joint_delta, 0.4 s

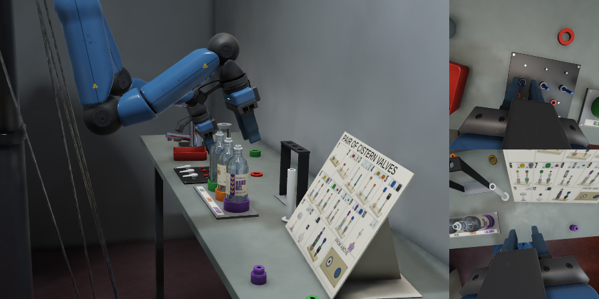R joints 7 2 123 4 -106 -9, 485 -250 1091, 34 2 -94, 7 -100 0, 32. L joints 27 16 67 10 -66 -30, 556 422 891, 34 0 -94, 0 -100 0, 24. Torso joints 845. Base. Camera 49 -1604 1383, 26 94 -23, 97 -26 2

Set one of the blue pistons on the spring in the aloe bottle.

L500506461503535493500 B500500500
